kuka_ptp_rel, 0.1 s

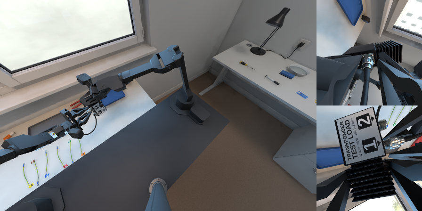R joints 65 21 83 -27 41 65, 355 24 248, 51 40 -76, -33 91 25, 60. L joints 47 6 132 142 39 120, 321 69 235, 31 -92 -25, 18 -21 96, 32. Camera -154 -44 752, 41 -34 -85, -64 -77 0

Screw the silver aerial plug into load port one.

R: PTP_REL {A1 -0.04, A2 -0.01, A3 0.00, A4 -0.05, A5 0.00, A6 0.06}
R: GRIP(49.5)
L: PTP_REL {A1 -0.12, A2 0.22, A3 -0.04, A4 -0.65, A5 -0.09, A6 -2.52}
L: GRIP(8.7)
